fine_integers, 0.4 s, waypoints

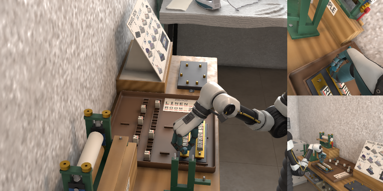R 477 -263 915, 0 0 -100, 100 -3 0, 11, tips 14 33 124, 24 58 125, 6 60 125, -10 43 56, -22 42 51. Base. Camera 1065 734 1874, -33 -77 -54, -92 40 -1
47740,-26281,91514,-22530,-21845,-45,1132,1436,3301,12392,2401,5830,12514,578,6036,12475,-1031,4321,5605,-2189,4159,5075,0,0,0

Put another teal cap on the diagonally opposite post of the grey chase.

47652,-26240,91422,-22570,-21825,-48,0,1524,3292,12392,2398,5816,12607,578,5933,12473,-1045,4349,5596,-2116,4073,5154,-3,4,1
